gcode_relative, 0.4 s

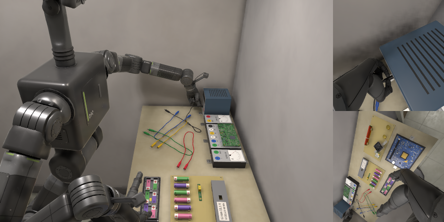R 301 -263 252, 19 94 -29, 23 -33 -92, 96, tips 15 -12 123, 21 106 124, 4 106 125, -13 107 122, -28 104 102. L 430 603 42, 40 -35 -84, 5 -91 41, 0, tips 15 -36 106, 19 -56 109, 7 -45 63, -10 -43 56, -22 -41 51. Base. Camera 441 -748 835, -13 84 -52, 99 16 1

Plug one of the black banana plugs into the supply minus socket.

T1 G91 G1 X-0.5 Y-0.2 Z0.1
T2 G91 G1 X7.0 Y-1.1 Z1.6
T2 M100 (thumb) 1.1 -0.4 0.0
